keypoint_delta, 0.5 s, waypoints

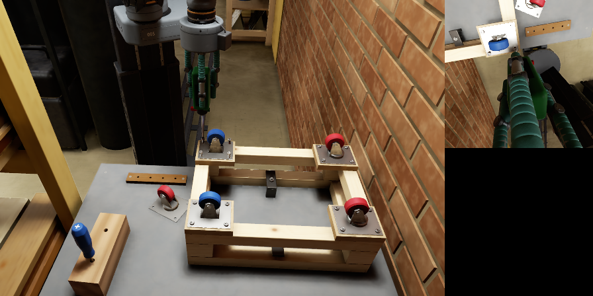R -47 466 757, -2 100 -3, -85 -3 -52, 48. Base. Camera 775, 1 65 76, 100 -1 0

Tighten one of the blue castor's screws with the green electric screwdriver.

R500504500492500495507500505 B500500500
